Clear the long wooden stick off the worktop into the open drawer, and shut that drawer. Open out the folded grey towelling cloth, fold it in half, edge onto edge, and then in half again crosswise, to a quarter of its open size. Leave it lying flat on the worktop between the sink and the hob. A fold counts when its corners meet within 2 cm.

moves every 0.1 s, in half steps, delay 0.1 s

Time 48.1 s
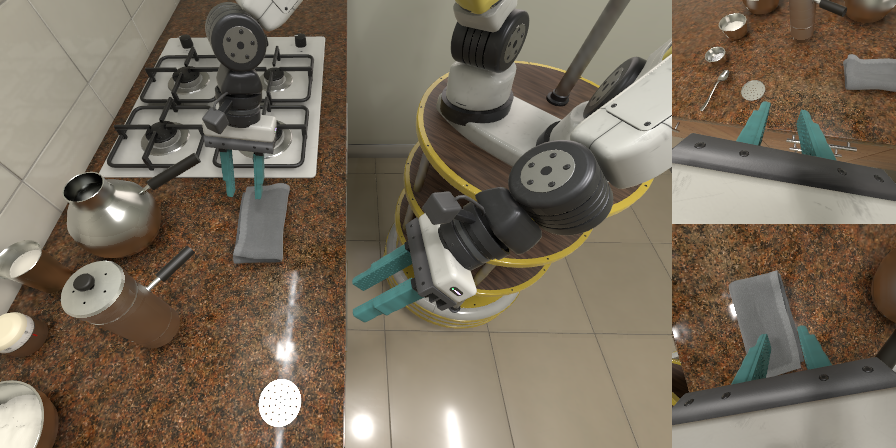C558 R451628348485595472401485501040e529522408 L504613290429568483502526597040e617516335

hold
R508512518506500494540
R515524536512502486540
R517530544514502482540
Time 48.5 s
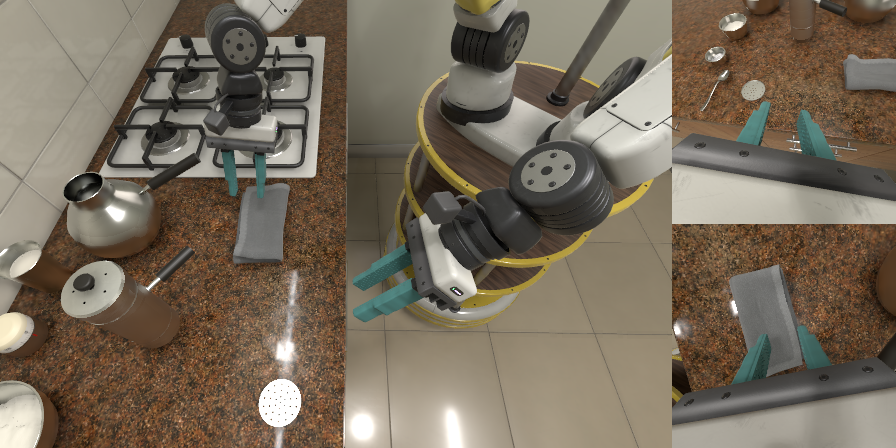C558 R452629350488596475401488501040e529522407 L504613290429568483502526597040e617516335

R517532542516500482540
R515536532512500488540
R511540520508500492500
R506540510e485520480
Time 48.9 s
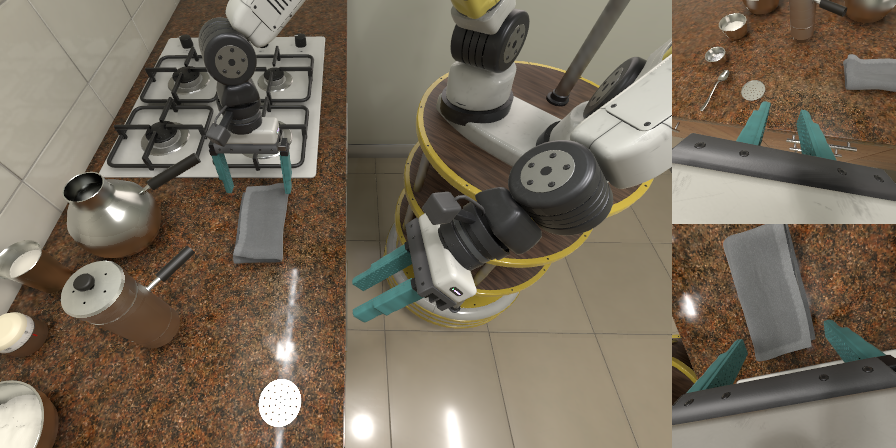C558 R455637358498599485400499501110e525526405 L504613290429568483502526597040e617516335

R502538504
R502536500
R502532502500502500495
R504520502
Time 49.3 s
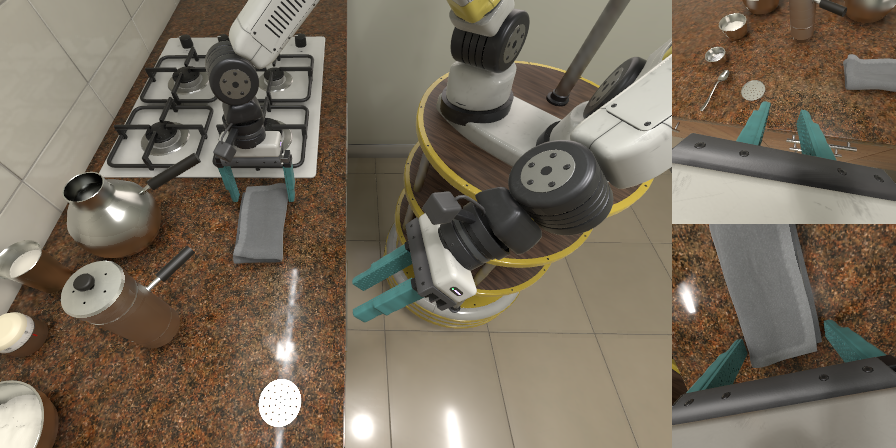C558 R456646359500599486400500501110e522529402 L504613290429568483502526597040e617516335

R506504500500500500489
R508498500
R508498500500500500484
R508498500
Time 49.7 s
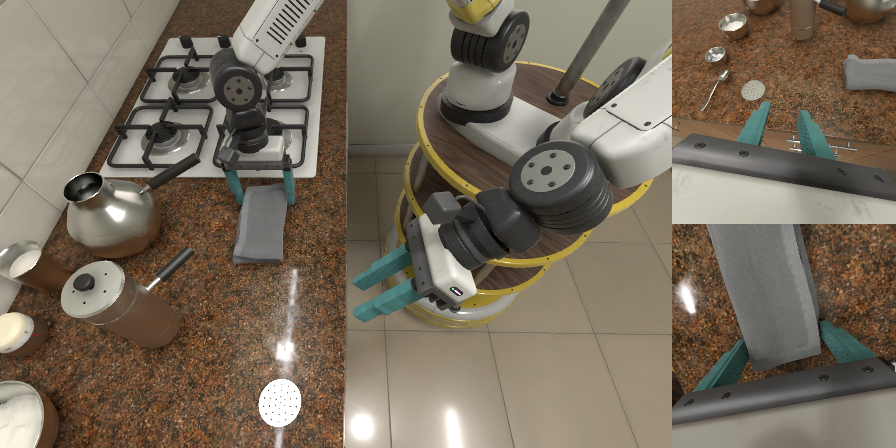C558 R457648359500599486400500501093e521530402 L504613290429568483502526597040e617516335

R508498502
hold
hold
hold
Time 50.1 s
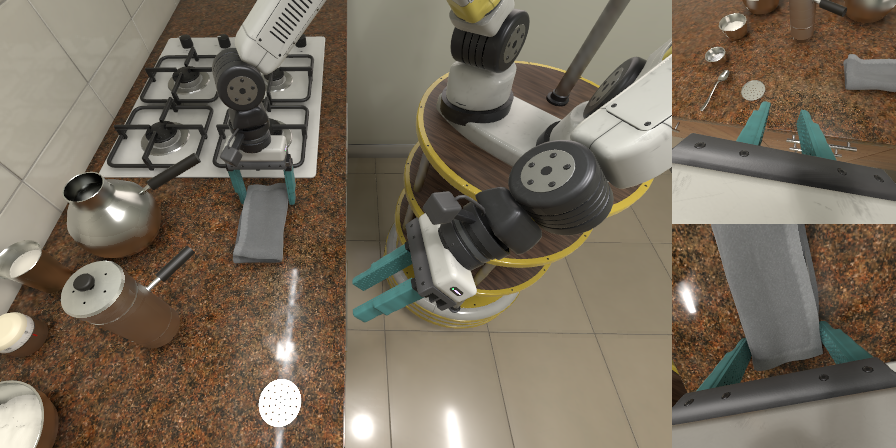C558 R458648359500599486400500501094e522529402 L504613290429568483502526597040e617516335

R504498500500500502505
R508498500500500502509
R508498500
R506498502500500500508
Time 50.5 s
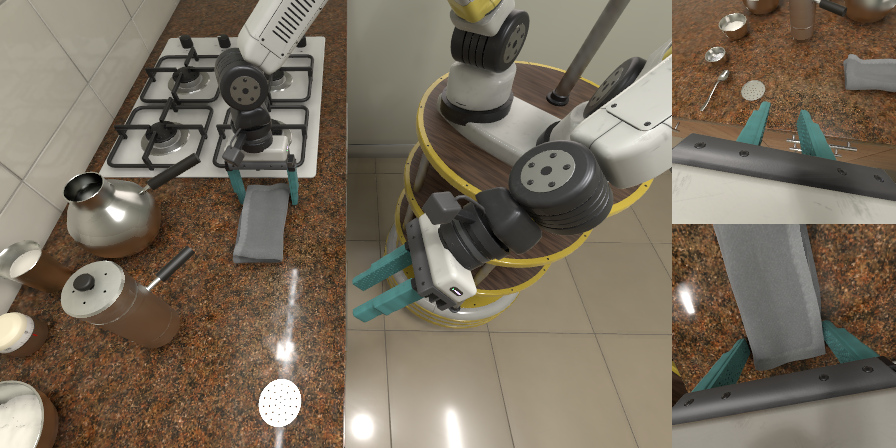C558 R458647359499599486400499501103e523529402 L504613290429568483502526597040e617516335

hold
R504496500
R500484498
R496468496
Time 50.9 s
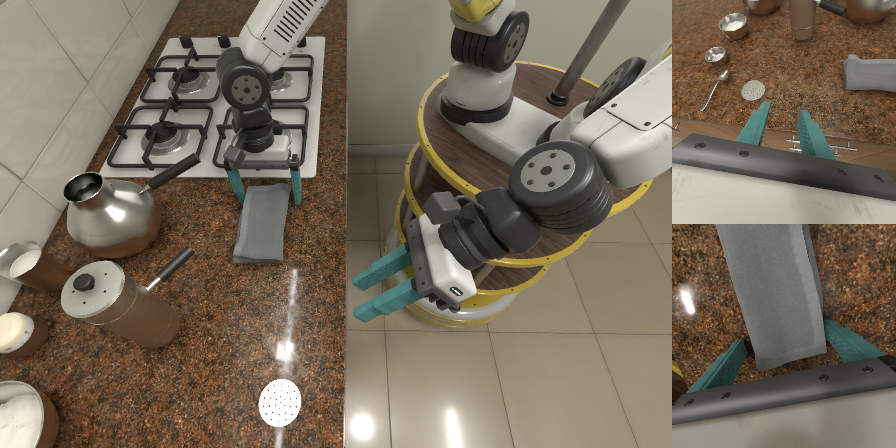C558 R459647359499599486400499501110e523528402 L504613290429568483502526597040e617516335

R494452492
R494442488
R496448490
R498464494
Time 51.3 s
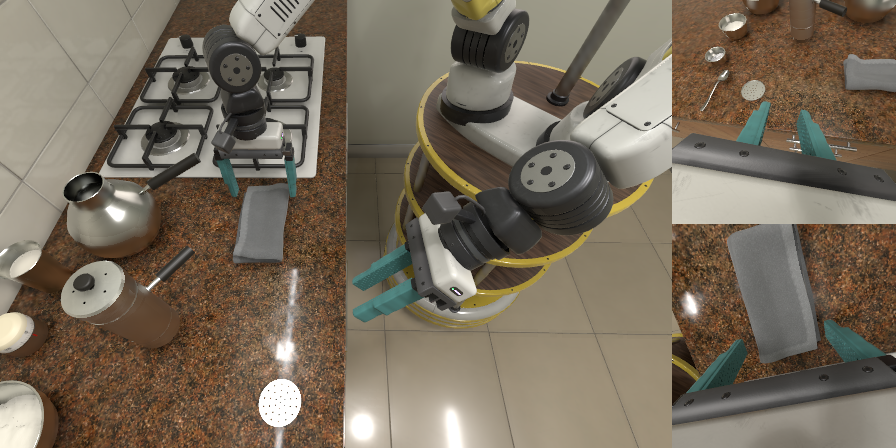C558 R457636356499599486400499501110e525526403 L504613290429568483502526597040e617516335

R500482496
hold
hold
hold
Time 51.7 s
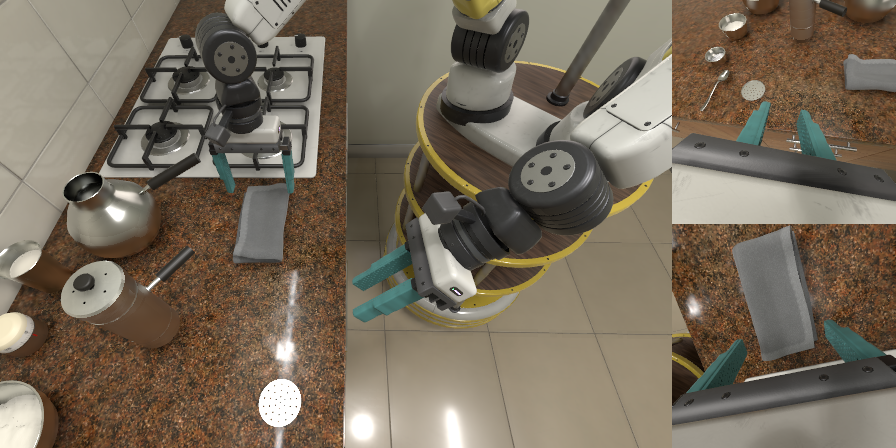C558 R457633356499599486400499501110e526525403 L504613290429568483502526597040e617516335

R497498474492500500460
R491496446486500500460
R486496424482500500460
R484496410478500499500
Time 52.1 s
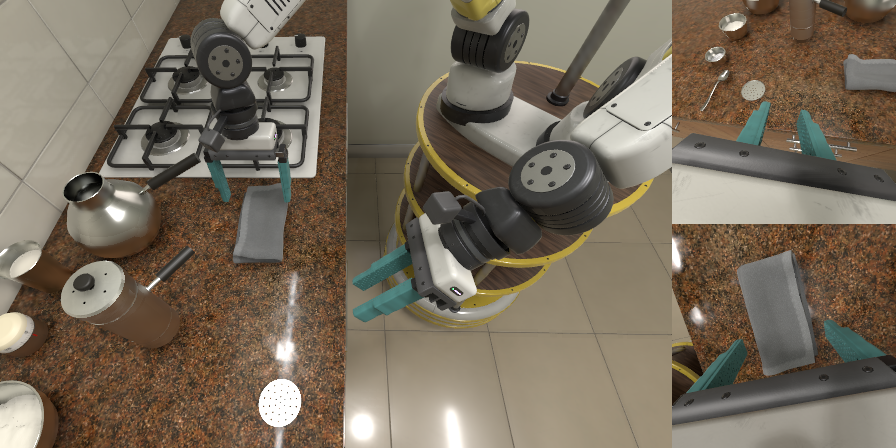C558 R456633348500598480400500501106e525527403 L504613290429568483502526597040e617516335

R480494405476500501460
R482496408476500501460
R486510422480500501460e477536473
R489526442486500502460
